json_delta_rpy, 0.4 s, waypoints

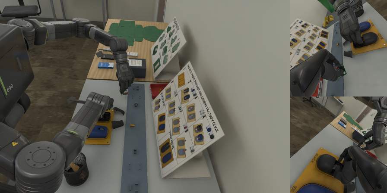R 377 56 836, -6 11 -99, 5 99 11, 5, tips 17 32 106, 18 62 108, 6 43 74, -10 40 66, -21 39 59. L 467 187 878, -1 0 -100, -38 93 1, 2, tips 15 -35 124, 16 -57 125, 7 -45 63, -11 -43 56, -22 -42 51. Base. Camera 525 -576 1493, 6 76 -65, 100 -2 7

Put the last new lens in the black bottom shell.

{"right": {"position": {"x": 26.4, "y": -50.1, "z": 14.8}, "rotation": {"roll": -1.7, "pitch": -0.5, "yaw": -6.0}, "grip": 0.07, "thumb": {"thumb_x": 0.0, "thumb_y": 0.1, "thumb_z": 0.0}, "index": {"index_x": -0.1, "index_y": -0.2, "index_z": -0.1}, "middle": {"middle_x": -0.3, "middle_y": 0.2, "middle_z": 0.5}, "ring": {"ring_x": -0.1, "ring_y": -0.3, "ring_z": 0.5}, "little": {"little_x": 0.7, "little_y": 0.1, "little_z": 0.2}}, "left": {"position": {"x": -0.1, "y": -0.1, "z": 0.1}, "grip": 0.00, "thumb": {"thumb_x": 0.6, "thumb_y": -8.6, "thumb_z": -2.6}, "index": {"index_x": 1.0, "index_y": 9.2, "index_z": -3.1}, "middle": {"middle_x": -0.1, "middle_y": 0.1, "middle_z": 0.4}, "ring": {"ring_x": 0.7, "ring_y": -0.2, "ring_z": 0.8}, "little": {"little_x": 0.5, "little_y": -0.1, "little_z": -0.1}}, "base": {"forward": 0.3, "left": -0.1, "turn_left": 0.0}}
